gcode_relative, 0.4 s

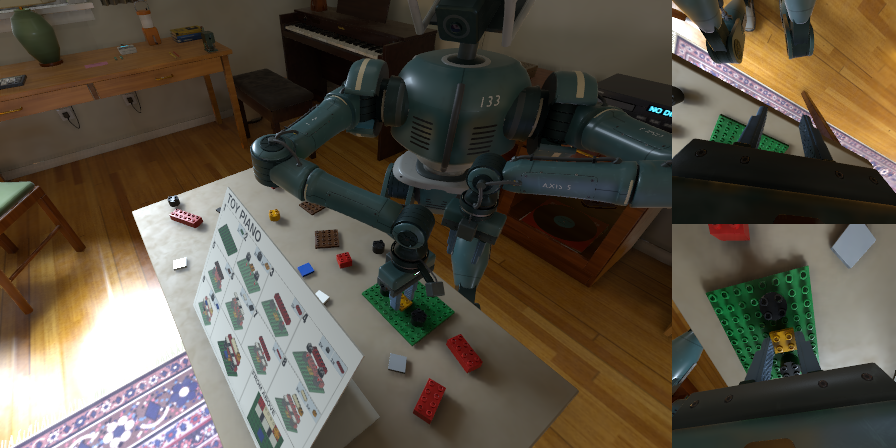R 409 -34 31, 0 0 -100, 81 -58 0, 31. L 279 75 76, 0 1 -100, 30 95 0, 45. Base. Camera 855 -11 633, -70 -26 -66, -32 95 -4

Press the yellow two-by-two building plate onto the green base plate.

T1 G91 G1 X-0.4 Y1.1 Z-2.2 A-0.1 B-0.1 C0.0 S17.3
